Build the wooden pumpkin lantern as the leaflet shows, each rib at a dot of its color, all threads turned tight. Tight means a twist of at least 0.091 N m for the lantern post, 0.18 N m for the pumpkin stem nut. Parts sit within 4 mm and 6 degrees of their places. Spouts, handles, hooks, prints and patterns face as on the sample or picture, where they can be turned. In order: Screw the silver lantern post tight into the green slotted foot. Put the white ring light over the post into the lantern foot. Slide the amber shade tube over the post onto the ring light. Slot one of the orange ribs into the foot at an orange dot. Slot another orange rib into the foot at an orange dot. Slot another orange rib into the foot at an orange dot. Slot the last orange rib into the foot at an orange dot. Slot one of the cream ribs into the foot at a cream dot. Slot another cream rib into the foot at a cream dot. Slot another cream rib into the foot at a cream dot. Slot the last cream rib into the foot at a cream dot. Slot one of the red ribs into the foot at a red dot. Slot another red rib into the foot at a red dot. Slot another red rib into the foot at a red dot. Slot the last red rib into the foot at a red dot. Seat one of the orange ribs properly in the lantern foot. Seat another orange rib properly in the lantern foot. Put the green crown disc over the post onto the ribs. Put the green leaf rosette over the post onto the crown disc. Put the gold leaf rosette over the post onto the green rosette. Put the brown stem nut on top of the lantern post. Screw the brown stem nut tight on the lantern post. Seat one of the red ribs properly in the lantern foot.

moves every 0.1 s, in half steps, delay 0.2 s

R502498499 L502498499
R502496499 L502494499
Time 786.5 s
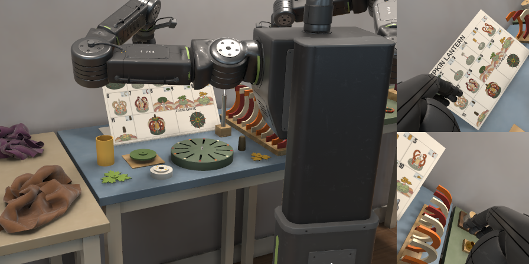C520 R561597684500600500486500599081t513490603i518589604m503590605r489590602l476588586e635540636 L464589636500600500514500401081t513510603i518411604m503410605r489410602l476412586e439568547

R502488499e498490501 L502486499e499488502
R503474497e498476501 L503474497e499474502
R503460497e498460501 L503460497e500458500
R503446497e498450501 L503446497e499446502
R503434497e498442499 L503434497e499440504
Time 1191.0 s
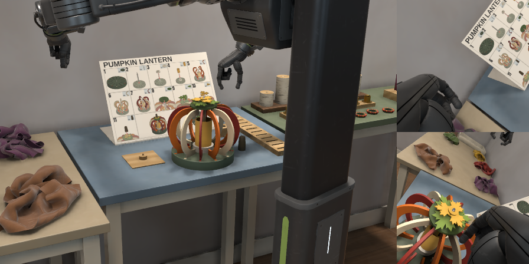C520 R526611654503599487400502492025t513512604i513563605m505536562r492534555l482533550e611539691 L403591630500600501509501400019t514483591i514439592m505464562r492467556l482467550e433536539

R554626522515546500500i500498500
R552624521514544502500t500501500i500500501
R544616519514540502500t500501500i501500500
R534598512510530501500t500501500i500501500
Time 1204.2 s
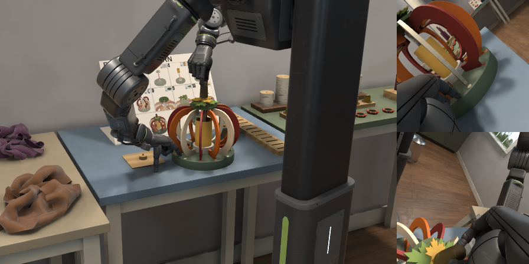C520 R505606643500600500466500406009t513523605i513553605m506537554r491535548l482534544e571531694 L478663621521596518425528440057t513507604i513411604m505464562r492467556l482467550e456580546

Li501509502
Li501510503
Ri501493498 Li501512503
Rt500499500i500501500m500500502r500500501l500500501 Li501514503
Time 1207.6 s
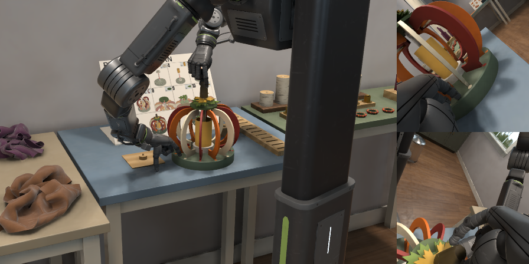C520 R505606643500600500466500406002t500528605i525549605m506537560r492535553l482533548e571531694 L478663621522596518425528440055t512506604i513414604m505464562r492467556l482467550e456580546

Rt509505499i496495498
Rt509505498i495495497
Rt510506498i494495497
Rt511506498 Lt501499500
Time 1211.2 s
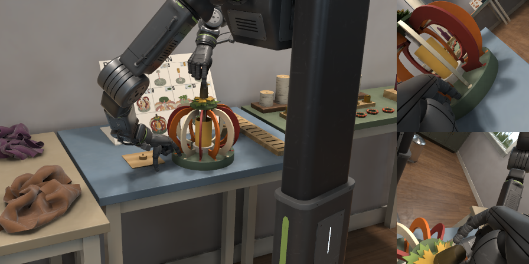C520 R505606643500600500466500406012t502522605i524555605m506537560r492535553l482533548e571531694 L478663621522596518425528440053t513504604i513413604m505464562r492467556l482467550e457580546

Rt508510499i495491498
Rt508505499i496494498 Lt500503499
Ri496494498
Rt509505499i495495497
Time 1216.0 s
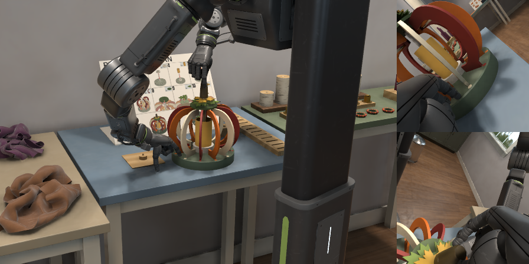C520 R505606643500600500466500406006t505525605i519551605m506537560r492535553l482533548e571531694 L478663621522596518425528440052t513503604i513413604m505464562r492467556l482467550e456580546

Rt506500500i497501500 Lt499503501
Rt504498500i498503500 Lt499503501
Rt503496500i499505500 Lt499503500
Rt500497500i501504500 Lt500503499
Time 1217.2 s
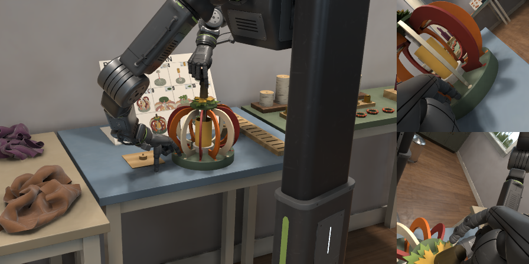C520 R505606643500600500466500406006t499526605i526551605m506537560r492535553l482533548e571531694 L478663621522596518425528440056t512507604i513414604m505464562r492467556l482467550e457580546

Ri496495498
Rt508505499i495495497
Rt509505498i495495497
Rt510505498i494495498
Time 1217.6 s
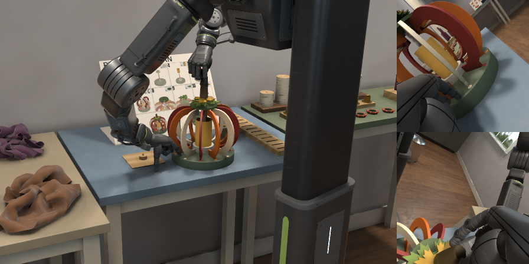C520 R505606643500600500466500406002t502528605i524548605m506537560r492535553l482533548e571531694 L478663621522596518425528440056t513507604i513414604m505464562r492467556l482467550e457580546

Rt511506498i494495498
Rt511507498i495494498
Rt510509498i497493498 Lt499499500
hold
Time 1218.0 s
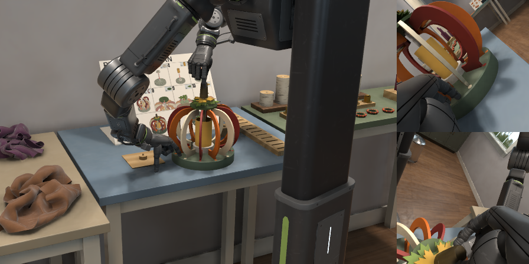C520 R505606643500600500466500406007t506524605i517551605m506537560r492535553l482533548e571531694 L478663621522596518425528440056t513507604i513414604m505464562r492467556l482467550e457580546

Rt504499500i498502500
Rt503496500i498505500 Lt500499500
Rt502496500i499505500
Rt496497500i503504500
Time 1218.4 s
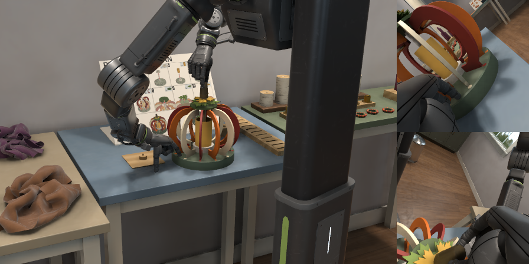C520 R505606643500600500466500406010t513523605i514553606m506537560r492535553l482533548e571531694 L478663621522596518425528440056t512507604i513414604m505464562r492467556l482467550e457580546

Rt489501500i509500500
Rt486505500i513496500
Rt488507500i512494500
Rt495508499i505493499
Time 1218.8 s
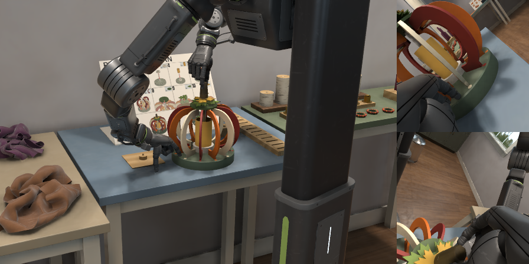C520 R505606643500600500466500406016t510519605i516558606m506537560r492535553l482533548e571531694 L478663621522596518425528440056t512507604i513414604m505464562r492467556l482467550e456580546

Rt503509499i498491498
Rt507510499i494490498
Rt509506500 Lt500499500
Lt500498500
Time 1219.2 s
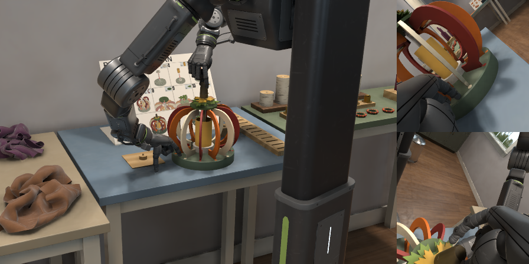C520 R505606643500600500466500406003t500528605i526550605m506537560r492535553l482533548e571531694 L478663621522596518425528440056t512507604i513414604m505464562r492467556l482467550e456580546

Rt508505499i496495497
Rt509505498i495495497 Lt501497500
Rt510505498i494495497 Lt501497500
Rt510506498i494495498
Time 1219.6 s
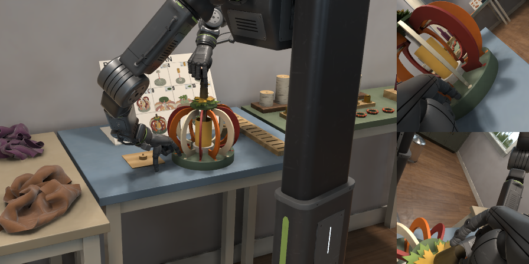C520 R505606643500600500466500406003t503527605i523549605m506537560r492535553l482533548e571531694 L478663621522596518425528440054t513506604i513413604m505464562r492467556l482467550e456580546

Rt510507498i494494498 Lt500502501
Rt510508498 Lt499504500
Rt509509498
Rt505500500i498501500
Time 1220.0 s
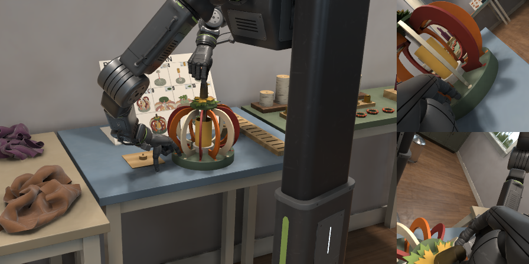C520 R505606643500600500466500406009t508524605i515552605m506537560r492535553l482533548e571531694 L478663621522596518425528440053t513504605i513414604m505464562r492467556l482467550e457580546

Rt503498500i498504500
Rt502496500i499506500
Rt498497500i501504500
Rt492499500i507502500 Li502515503
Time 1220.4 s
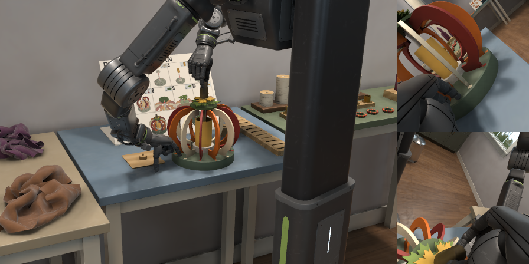C520 R505606643500600500466500406012t514522605i513555605m506537560r492535553l482533548e571531694 L478663621522596518425528440056t513507604i513414604m505464562r492467556l482467550e457580546

Rt487503500i512497500
Rt486506500i513494500
Rt492507500i507493500
Rt500509499i500492499
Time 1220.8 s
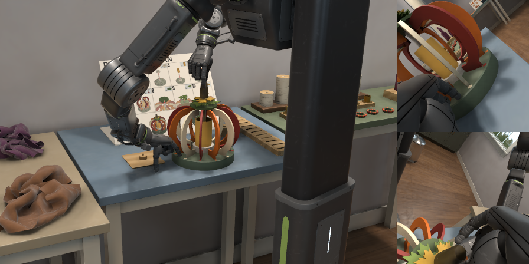C520 R505606643500600500466500406014t504521605i522556605m506537560r492535553l482533548e571531694 L478663621522596518425528440056t513507604i513414604m505464562r492467556l482467550e456580546

Rt506510499i495490498 Li501515503
Rt508510499i495491498
Rt508505500i496494498
Lt500499500
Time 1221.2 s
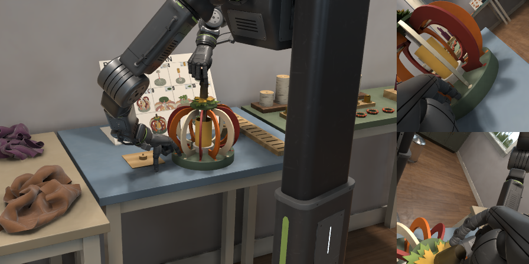C520 R505606643500600500466500406002t501528605i524549605m506537560r492535553l482533548e571531694 L478663621522596518425528440056t513507604i513414604m505464562r492467556l482467550e457580546

Rt509505499i496495497
Rt510505498i495495497
Rt510506498i494495498 Lt500498500
Rt511506498i494495498 Lt500497500
Rt510508498i494494498 Lt500496500
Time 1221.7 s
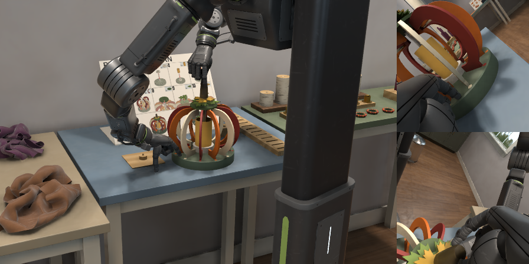C520 R505606643500600500466500406004t504527605i522550605m506537560r492535553l482533548e571531694 L478663621522596518425528440056t513507604i513413604m505464562r492467556l482467550e456580546

Rt509509498 Lt500498501i501515503
Rt508510498 Lt500502501
Rt504499500i499503500 Lt500503500
Rt503496499i499506500 Lt500504499
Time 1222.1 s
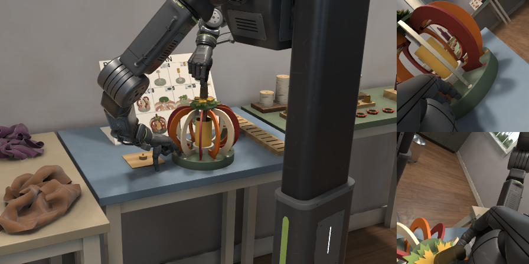C520 R505606643500600500466500406009t511523605i513553605m506537560r492535553l482533548e571531694 L478663621522596518425528440052t513503604i513413604m505464562r492467556l482467550e457580546

Rt501496500 Lt500504499
Rt495497500i505503500
Rt488501500i510499500
Rt485505500i513495500
